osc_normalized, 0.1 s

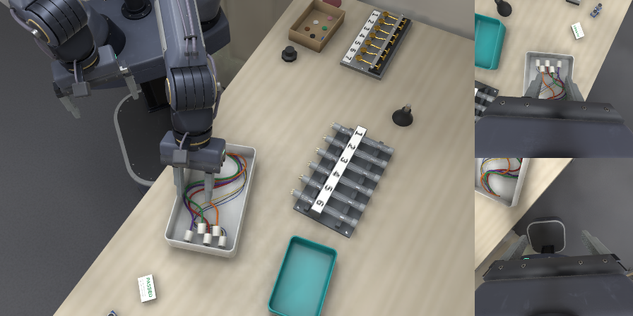R 427 -128 214, 0 0 -100, 0 -100 0, 110. L 650 -19 142, 36 -23 -90, -54 -84 0, 45. Camera 1018 -17 899, -47 12 -87, 35 94 -6

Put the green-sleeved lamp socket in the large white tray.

[0.000, 0.000, 0.000, 0.000, 0.000, 0.000, -1.00, -0.015, 0.013, 0.100, 0.000, 0.000, 0.000, -0.55]
